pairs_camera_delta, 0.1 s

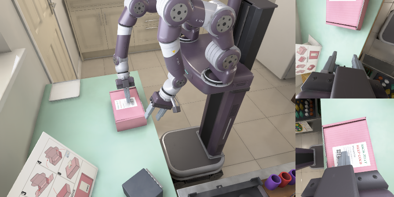R -106 9 1082, 16 96 22, -96 21 -18, 0. L 22 81 905, -43 73 53, 87 17 47, 50. Base. Camera 833, -3 -73 -68

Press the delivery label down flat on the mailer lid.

R: position x=+18 y=-7 z=+0 | L: position x=+0 y=+0 z=+0 rotation rx=+0.0 ry=+0.0 rz=+0.0 | base forward=+0 left=+0 turn_left=+0.0
